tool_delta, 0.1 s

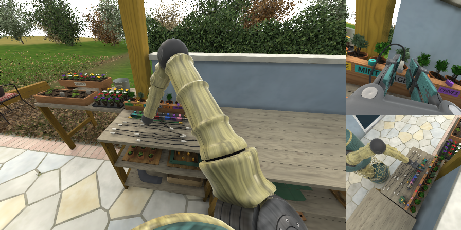R -146 486 878, 13 1 99, 99 0 -13, 25. Base. Head -36 35. Camera 615, 0 57 82, 100 0 0

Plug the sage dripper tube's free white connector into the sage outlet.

R503499454500497498531 B500500500
